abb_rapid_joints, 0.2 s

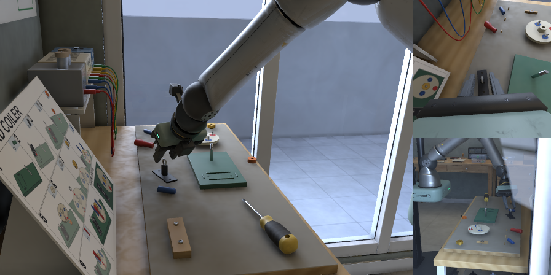R joints -2 49 -32 98 139 -14 91, 605 -334 75, 25 -62 -74, -93 -38 0, 32. Torso joints 463. Base. Camera 702 558 429, -20 -92 -32, -98 20 3
MoveAbsJ [-1.6,48.8,-31.6,97.6,139.2,-14.1,91.0], vmax, fine, tool0;
g_MoveTo 32.4;
Set_torso [462.8];
Set_base [0.0,0.0,0.0];

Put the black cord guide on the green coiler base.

MoveAbsJ [-1.6,49.6,-31.9,97.4,139.2,-13.5,91.5], vmax, fine, tool0;
